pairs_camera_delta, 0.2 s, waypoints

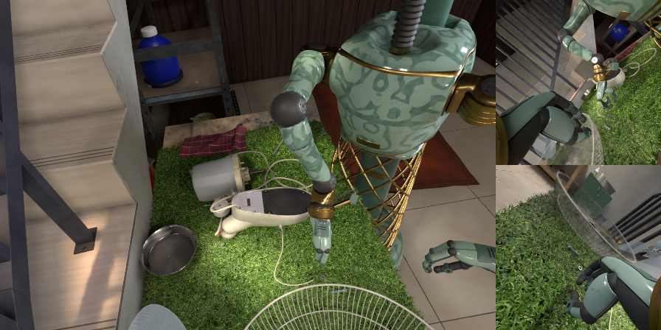R 192 232 773, 10 70 71, -22 71 -67, 6, tips 14 26 91, 15 53 92, 5 37 62. L 362 198 577, -36 60 72, 89 44 8, 9, tips 13 -29 105, 17 -50 105, 3 -50 105. Camera 740, -10 -70 -71

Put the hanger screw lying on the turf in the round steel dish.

R: position x=+1 y=+7 z=+5 grip=-1 thumb thumb_x=+0 thumb_y=+0 thumb_z=+0 index index_x=+0 index_y=-1 index_z=+0 middle middle_x=-1 middle_y=+0 middle_z=+0 | L: position x=+0 y=+0 z=+0 thumb thumb_x=+0 thumb_y=+0 thumb_z=+0 index index_x=+0 index_y=+0 index_z=+0 middle middle_x=+0 middle_y=+0 middle_z=+0
